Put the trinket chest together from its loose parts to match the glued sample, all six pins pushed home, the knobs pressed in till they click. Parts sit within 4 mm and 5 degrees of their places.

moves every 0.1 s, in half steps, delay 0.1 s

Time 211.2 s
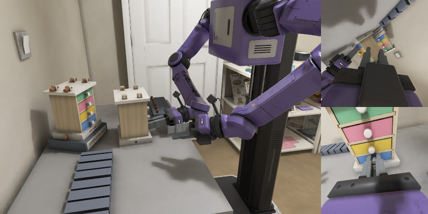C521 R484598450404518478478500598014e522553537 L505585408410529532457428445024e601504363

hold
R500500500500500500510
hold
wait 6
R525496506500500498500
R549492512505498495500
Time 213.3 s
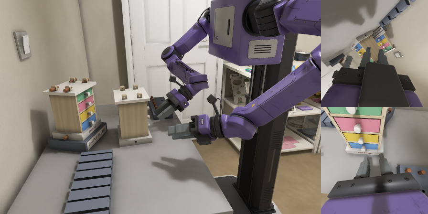C521 R493593466424561477459482589030e511545559 L505585408410529532457428445024e601504363

R478474592533486463500
R480474596532486465500e486454585
R479474600532484465500
R479474602533484463500
R478474604531484463500
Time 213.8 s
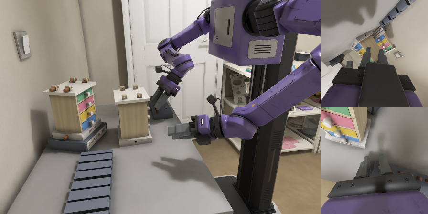C521 R489588484444582486444475579030e508536576 L505585408410529532457428445024e601505363

R478476604531486463500
R479478602533486463500
R481480600533484463500
R483482599533484463500e503454541
R484484595533484463500
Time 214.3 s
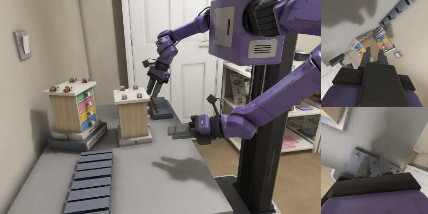C521 R485584504468595500429475566030e508525589 L505585408410529532457428445024e601504363

R487488591533484463500
R490490585533484463500
R493494580533484463500
R494496572531484463500
R497502564531484463500
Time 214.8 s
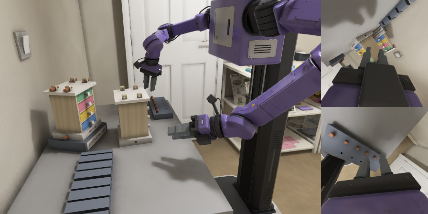C521 R483582522491598520417482552030e508516592 L505585408410529532457428445024e601504363

R499506557530482465500
R502510547530482465500
R504516539530482465500
R505526531525486470500
R506536525520490477500
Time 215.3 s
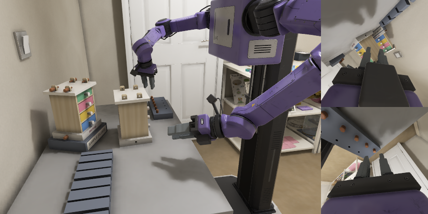C521 R483583532512591540408495539030e504512586 L505585408410529532457428445024e601504363

R505532517513494486500
R505524509
hold
hold
hold
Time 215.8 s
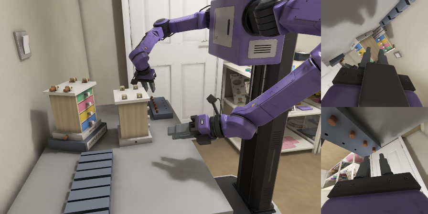C521 R484588535518587547406500535030e502513583 L505585408410529532457428445024e601504363

hold
hold
R501518506
R503536509e509528508
R504552513e510538504
R504554513500500500497e510534504
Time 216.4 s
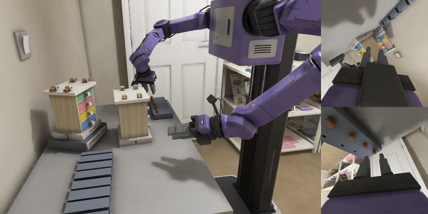C521 R484593536518587547406500535030e503516584 L505585408410529532457428445024e601504363

R504542511
R503528507500500502497
hold
R502506502500500500497
hold
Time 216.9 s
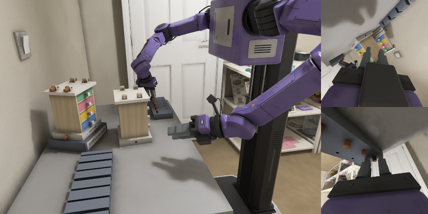C521 R485599537517587547406500535021e504519584 L505585408410529532457428445024e600504363

R500500500500500500497
hold
R500498500500500500497
hold
R500500500500500500497
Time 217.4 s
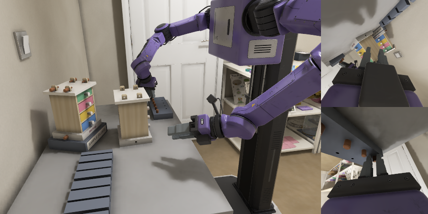C521 R485599537517587547406500535015e504519584 L505585408410529532457428445024e600504363

R500500500
R500500500500500500497
hold
hold
R500500500500500500496
R500500500500500500508
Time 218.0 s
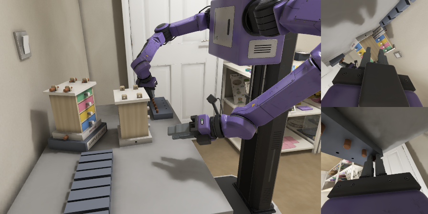C521 R485599537518587547406500535011e504519584 L505585408410529532457428445024e600504363

hold
hold
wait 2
R500478500
R500456500498500500500
R500438500494498501500
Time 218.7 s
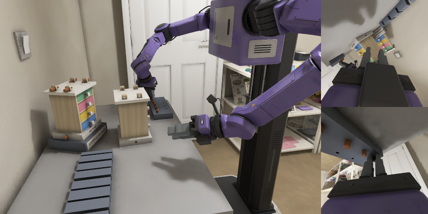C521 R485597537517587547406500535011e504518584 L505585408410529532457428445024e600504363

R500436498486496502500
R499448496475492504500
R497462491465488504500
R498476488459486505500
R498484486454486506500
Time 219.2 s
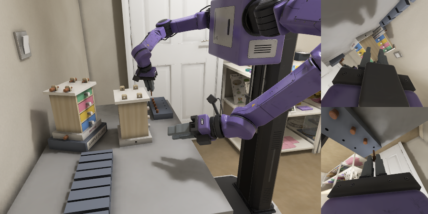C521 R484587536514593534405503530011e508513594 L505585408410529532457428445024e600504363

R499488482452486508500
R499490480452486508500
R498494475452486508500e552518555
R496498473452486506500e549522547
R495502469452486506500
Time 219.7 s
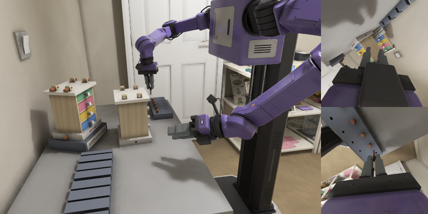C521 R484585532507600504402506519011e518516606 L505585408410529532457428445024e601504363

R492506464452486506500
R489512458452488506500
R486516451452488506500
R481522444450488506500
R476526439450488506500
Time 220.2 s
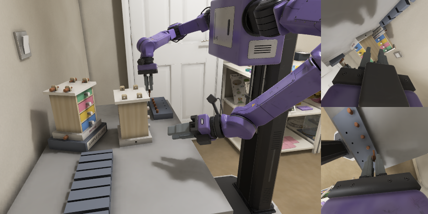C521 R482586524504596472401506508011e524520610 L505585408410529532457428445024e601505363

R467532430450486506500
R458536422453486504500
R452538413453486502500
R447540406451486502500e476570435
R445540395451484500500e474578416
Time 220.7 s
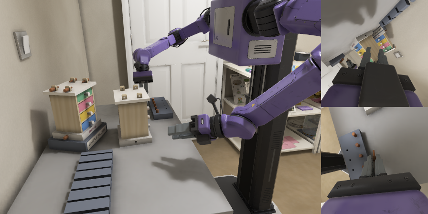C521 R475593509506581442400505496011e522530604 L505585408410529532457428445024e601505363

R446540387451482500500
R452542378453482500500
R459542373456482499500
R474538376464484500500
R486530388472488499500
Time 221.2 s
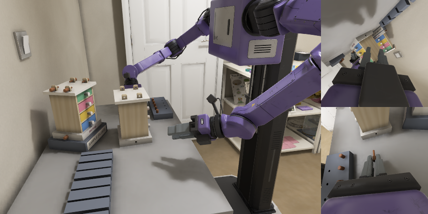C521 R465601487515559421402502482011e516545581 L505585408410529532457428445024e601504363

R497518420482492501500
R502508452
hold
hold
hold
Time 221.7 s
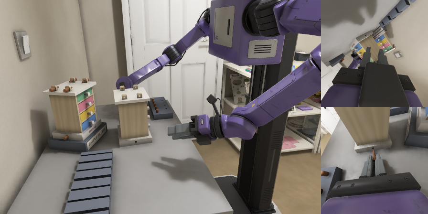C521 R464604474519550416402500478011e515548570 L505585408410529532457428445024e600504363

hold
hold
R503498496
R503496492
R504496489
R505498485
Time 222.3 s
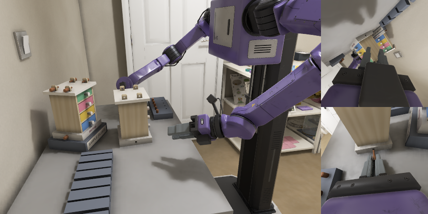C521 R464604473519550416402500478011e515548570 L505585408410529532457428445024e600504363

R505500481
R506500475
R507500473
R507500471
R504500476
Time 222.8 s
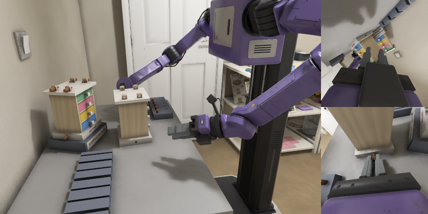C521 R465604468519550416402500478011e514548567 L505585408410529532457428445024e600504363

R505500483
R502500490
hold
hold
hold
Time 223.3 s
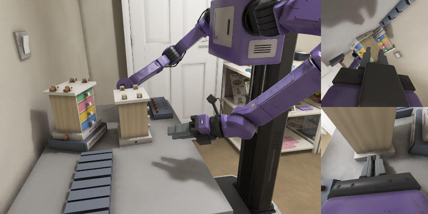C521 R466604466519550416402500478011e514548565 L505585408410529532457428445024e600504363

hold
R500498498500500500510
hold
hold
hold
hold
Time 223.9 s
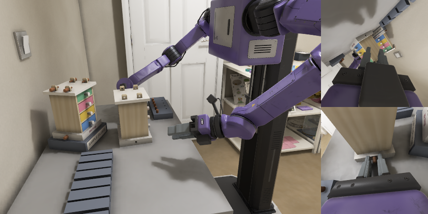C521 R466604466519550416403500478021e514548565 L505585408410529532457428445024e601504363

hold
R498488524 L496512526487506496500
R494474550506500501500 L491524551473512491500
R497464579520498503500 L488534573462518487500
R505460592533496508508 L485534579458520485500
R519460603543494509500 L483532574456522482500
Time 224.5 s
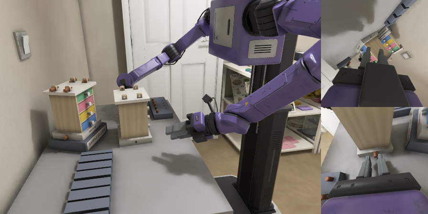C521 R465599476519557420403500477023e513544575 L503590417414539533450423461024e595507362

R531458605547494510500 L482528568458522483500
R543458607549496510500 L482524560458522483500
R551458606551496511500e508428585 L483522554459522481500e447518501
R558460603551496511500 L484520546459522481500
R558462599551496513500 L487518538457522479500
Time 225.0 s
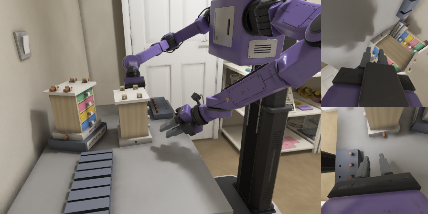C521 R473591497515581444403500475029e514529594 L499595429425558530437423492024e584511362

R555468593551494513500 L490514533457520479500
R550472586551494513500 L494512525457520479500
R546478579550494515500 L496512522457518477500
R540482574550496515500 L499510518457518477500
R533486566550496515500 L499506516457518477500
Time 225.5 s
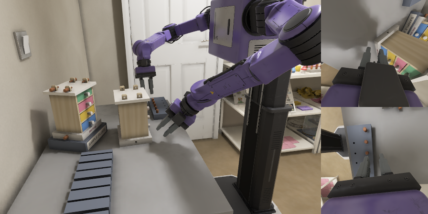C521 R484585514507597475404500471029e515518602 L498597434438576520427435522024e570510364

R528490560550494515500 L502502514457516479500
R520498552550494517500 L504498513457516479500
R513504543550494517500 L506496513457514479500
R507518530542494513500e470492462 L508492513457514479500
R503530521533496510500e474502463 L510490516455514478500
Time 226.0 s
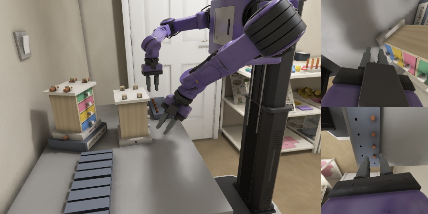C521 R488585524497600508405500468029e511511598 L498597437452587502423456547024e553506370

R500532510 L509484518455512478500
R499522506510498504500 L510476522455512480500
L510466526455510480500
R500504502 L513456533454510482500
L510434546458506485500
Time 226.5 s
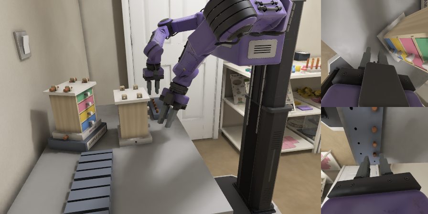C521 R488589525494598516406500467029e509513595 L500592442463590477423485562024e534498385

L509418556461504489500
L505432545473502493500
L503458529
hold
hold
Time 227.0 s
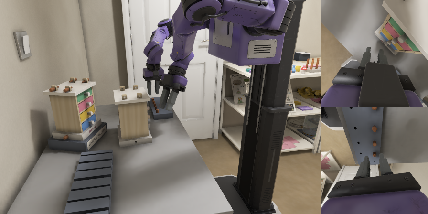C521 R488589525494598516406500467029e509513595 L502581450467586462424500565024e524489399

hold
hold
R500518502
R500536502
R500552502
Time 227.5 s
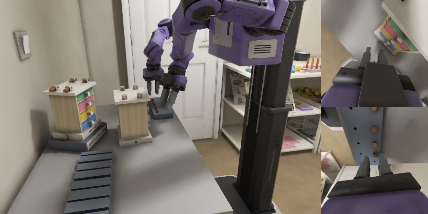C521 R488591525494598516406500467029e508513595 L502581449467586462424500565024e524489399

R500554502500500500497
R500542502
R500528502498500500497
hold
R500504500500500500497
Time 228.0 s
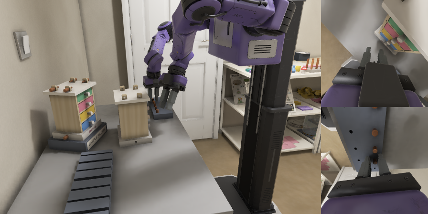C521 R487599526494599516406500467024e509517594 L501581449467586462424500565024e524489399

hold
R500500500500500500497
hold
R502500500500500500497
R502500500
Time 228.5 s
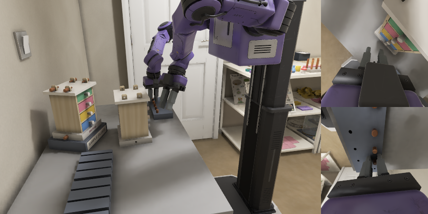C521 R487600526495599516406500467015e509517594 L501581449467586462424500565024e524489399

R502500500500500500497
hold
R500500500500500500497
hold
hold
R500500500500500500496
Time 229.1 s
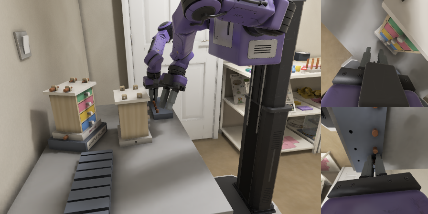C521 R487600526494599516406500467011e509517594 L501581449467586462424500565024e524489399

R500500500500500500508
hold
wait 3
R500476500
R500454500498500500500
R500436498492500499500
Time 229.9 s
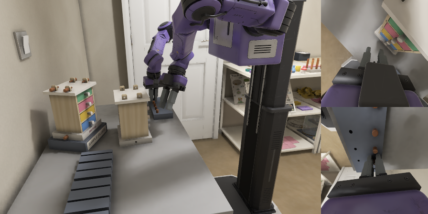C521 R487598526494599516406500467011e509516594 L501581449467586462424500565024e524489399

R501434496484500497500
R501444494473498493500
R499458494461496491500e547502559
R497470493453496490500e558512565 L500500500
R495474493451498490500 Le501508494
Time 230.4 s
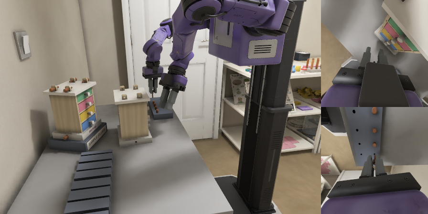C521 R488587525498600500406498466011e515513604 L501581449467586462424500565024e524489399

R491474492449498489500
R485474491449498489500
R479474490449498491500
R474472487449500491500
R466470484449500491500
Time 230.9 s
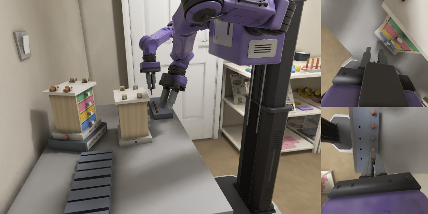C521 R485582523505594466406493466011e525514613 L501581449467586462424500565024e524490399

R459470477449500489500
R453468468449500489500
R446468456449502489500
R439464441449504487500
R437462427450504485500
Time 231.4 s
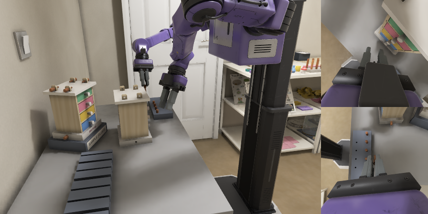C521 R476575517511576436406488469011e525517612 L501581449467586462424500565024e524490399

R436460410450504483500
R440460397450504481500
R445458383453504480500e451562417
R451458372453504478500
R458458363453504476500
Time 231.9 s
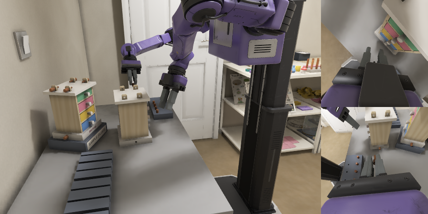C521 R464567498518548414404491475011e516528598 L501581449467586462424500565024e524490399

R467460361455502476500
R478466366461502479500
R490474381468500483500
R498484415480500486500
R502490450
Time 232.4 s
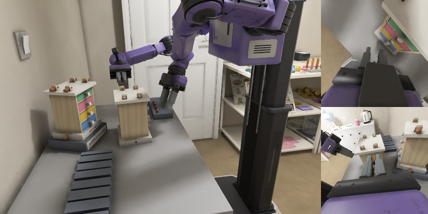C521 R458561472522520405403499477011e509537577 L501581449467586462424500565024e524490399

hold
hold
R502500498
hold
hold
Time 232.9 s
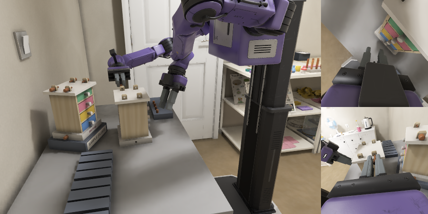C521 R458560468522517404403500477011e509538575 L501581449467586462424500565024e524490399

hold
R502498498
R503496494
R504496489
R505498485
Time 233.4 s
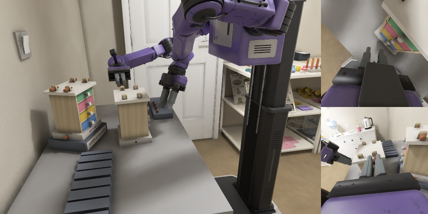C521 R459560467522517404403500477011e509538575 L501581449467586462424500565024e524490399

R505500481
R506500477
R507500473
R505500472
R504500476
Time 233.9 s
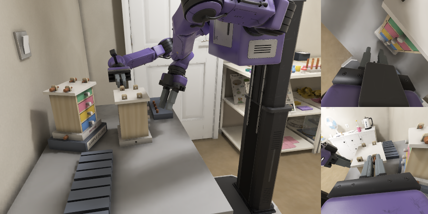C521 R460560463523517404403500477011e508538572 L501581449467586462424500565024e524490399

R503500484
R501500492
hold
hold
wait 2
R500500500500500500510
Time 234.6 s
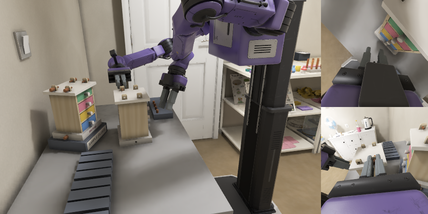C521 R460560461523517404403500477011e508538571 L501581449467586462424500565024e524490399

hold
hold
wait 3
R496496526
R491492551504500501500
R490496573517500507500
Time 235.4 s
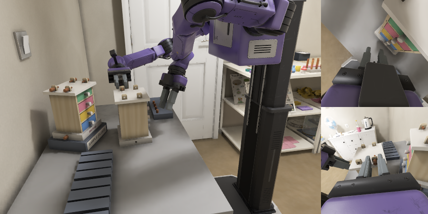C521 R460559462523517404403500477021e508538573 L501581449467586462424500565024e525490399

R497502581531500511508
R507514580540498515500
R517522580544498516500
R525530577546496516500
R534532577546496516500
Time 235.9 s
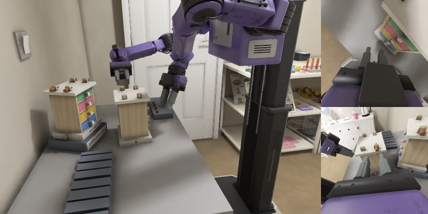C521 R460561478520539410403497477029e509529587 L501581449467586462424500565024e525490399

R542534574548496516500
R550536573548496514500
R557536570548496514500
R559536569546496514500
R560532563546496514500
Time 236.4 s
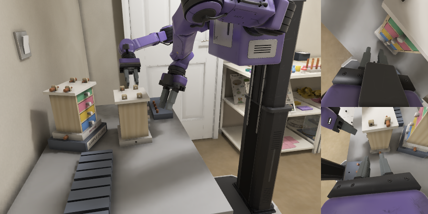C521 R470568493517568429404495473029e512519598 L501581449467586462424500565024e525490399

R561532561547498512500
R560530555549498512500
R556528552549498512500
R551526545549496512500
R544526542549498512500
